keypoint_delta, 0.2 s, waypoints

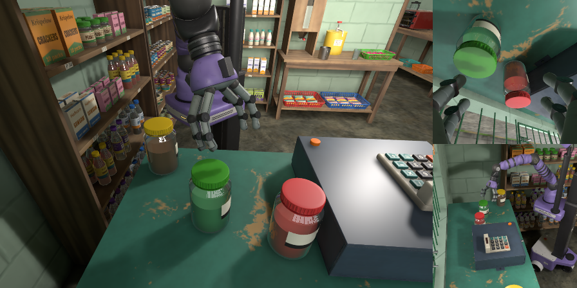R 29 238 386, 30 89 -34, 75 0 66, 101, tips 19 -59 147, 18 59 147, -18 59 147, -18 -59 147. Camera 453, 1 56 83, 100 -1 0

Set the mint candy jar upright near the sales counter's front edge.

R526502476519493487512493507t500500500i500501500m500500500r500500500
